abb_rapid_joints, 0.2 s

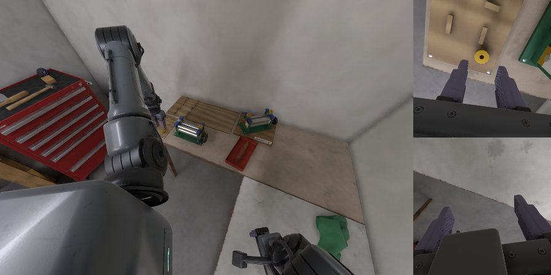R joints 135 0 -119 122 -43 25 -149, 319 24 243, 0 0 -100, 0 -100 0, 94. L joints 18 119 -110 91 -1 26 -35, -41 739 76, 0 -1 -100, 90 -43 0, 42. Torso joints 643. Base. Head 82 52. Camera 171 74 753, 9 61 -79, 99 -14 0
T_ROB_R: MoveAbsJ [135.0,-0.3,-119.1,121.7,-42.7,24.8,-149.3], vmax, fine, tool0;
T_ROB_R: g_MoveTo 94.0;
T_ROB_L: MoveAbsJ [18.3,118.8,-109.9,91.4,-0.7,26.3,-35.0], vmax, fine, tool0;
T_ROB_L: g_MoveTo 42.3;
Set_torso [642.9];
Set_base [0.0,0.0,0.0];
Set_head [81.7,52.2];

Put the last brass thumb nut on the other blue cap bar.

T_ROB_R: MoveAbsJ [135.0,-0.4,-119.1,121.7,-42.7,24.8,-149.3], vmax, fine, tool0;
T_ROB_L: MoveAbsJ [21.3,115.2,-112.8,89.1,-0.7,24.4,-29.0], vmax, fine, tool0;
Set_head [81.6,52.2];
